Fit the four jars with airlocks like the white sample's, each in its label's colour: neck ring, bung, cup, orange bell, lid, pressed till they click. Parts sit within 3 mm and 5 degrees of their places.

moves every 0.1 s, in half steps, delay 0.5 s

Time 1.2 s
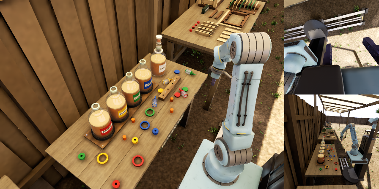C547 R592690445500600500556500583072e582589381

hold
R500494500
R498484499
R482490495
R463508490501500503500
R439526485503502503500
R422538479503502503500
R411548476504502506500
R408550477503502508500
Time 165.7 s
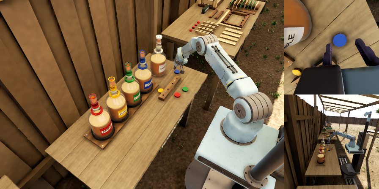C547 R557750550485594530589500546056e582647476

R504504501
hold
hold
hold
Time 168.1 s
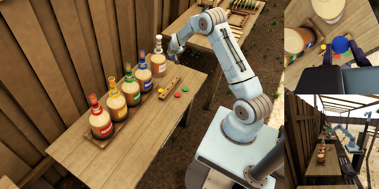C547 R537703525480591535587500550041e573602453

R416440468503498503500
R413448471504498501500
R409456474504498501500
R414466480
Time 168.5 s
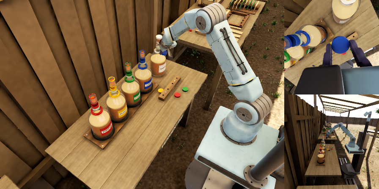C547 R523686516478590538586500551041e565592440

R420474484502498501500
R446492490
R472504496
R489506500
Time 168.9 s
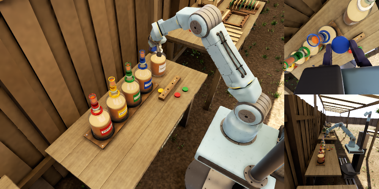C547 R504674508476589539585500552041e557590429

hold
hold
hold
R503506497
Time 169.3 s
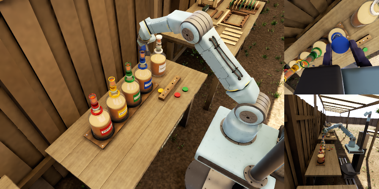C547 R490670505476588540585500553041e549593425

R504514495
R502516494
R501518498
R500514500
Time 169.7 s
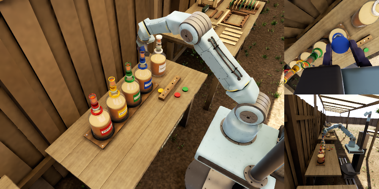C547 R489671505475588540585500553041e548594425

R500510500
R499506502
R497504503498500499500
R497504503493500495500
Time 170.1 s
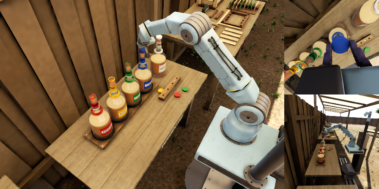C547 R490673504475588540585500553041e548594425

R499504502488500491500
R499504502485500490500
R500504500484500492500
hold
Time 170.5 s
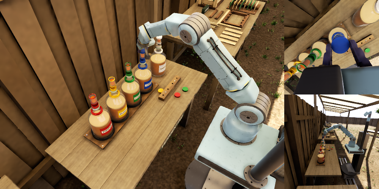C547 R490675505476588540585500553041e547595425

R500502500496500499500
hold
hold
R500512500
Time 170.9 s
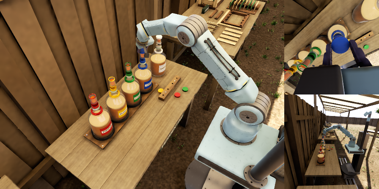C547 R489676505481593531585499553041e546599428

R500522500
R500528500
R500536500
R500538500
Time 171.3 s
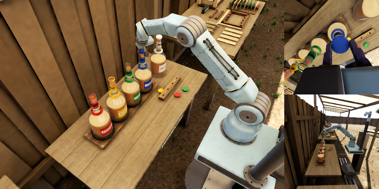C547 R489677505482594528585500553041e546600430

hold
hold
R500520500
R500504500
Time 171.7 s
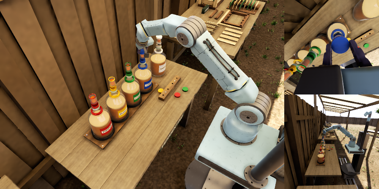C547 R489678505482594530585499553041e545601430

R500500500
R500500500498500499514
hold
R500498500
hold
